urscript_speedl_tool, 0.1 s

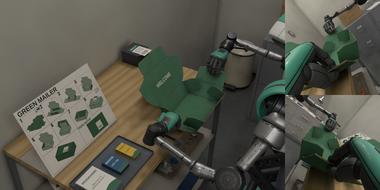R 364 1057 1571, -30 83 -47, -45 -55 -70, 0, tips 16 40 125, 23 52 126, 5 52 125, -13 52 122, -28 50 109. L 140 1075 1192, 28 84 47, -42 55 -72, 0, tips 15 -41 123, 19 -55 125, 4 -55 125, -12 -55 122, -27 -53 109. Base. Camera 1954, 0 60 80, 100 1 0

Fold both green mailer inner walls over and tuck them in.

speedl(in_tool([0.000, 0.071, 0.001, 0.68, 0.03, 0.10]), a=5) # right
rq_move(255) # right
set_thumb([0.000, 0.000, 0.000]) # right
set_index([0.000, 0.000, 0.000]) # right
set_middle([0.000, 0.000, 0.000]) # right
set_ring([0.000, 0.000, 0.000]) # right
set_little([0.000, 0.000, 0.000]) # right
speedl(in_tool([-0.001, -0.088, -0.012, -0.70, 0.01, -0.01]), a=5) # left
rq_move(255) # left
set_thumb([0.000, 0.000, 0.000]) # left
set_index([0.006, 0.014, -0.006]) # left
set_middle([0.000, 0.000, 0.000]) # left
set_ring([0.000, 0.000, 0.000]) # left
set_little([0.000, 0.000, 0.000]) # left
set_base([0.000, 0.000, 0.00])
